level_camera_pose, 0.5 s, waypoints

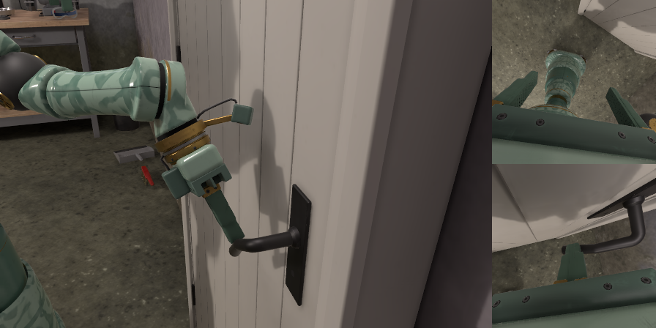R -13 336 451, 47 84 -26, 27 -42 -87, 0. L -403 109 967, 0 100 0, 56 0 -83, 110. Camera 1316, 1 46 89, 100 -1 0
R497584363547584474527458413000 L399527492500600500556500417110

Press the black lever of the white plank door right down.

R498585362547584474527458413005 L400527491500600500556500417110
